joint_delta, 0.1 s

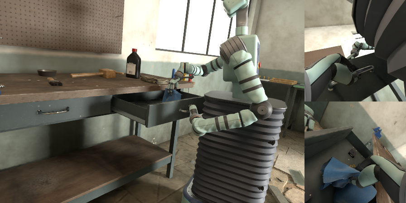R joints 61 33 -63 111 69 -66 33, 408 57 841, 3 7 -100, 33 94 8, 1, tips 13 31 104, 16 45 105, 4 45 105. L joints -31 3 2 105 148 -86 -80, 239 137 774, 44 -82 -36, -40 17 -90, 0, tips 12 -37 102, 17 -43 104, 3 -36 101. Torso joints 221. Base. Camera -104 1287 1085, 46 -86 -23, -87 -49 9

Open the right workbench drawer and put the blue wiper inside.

R418559508539449580434499t502518493i500487495m500495497 L494501500508499499501500t505475485i498518490m501502498 B500500500
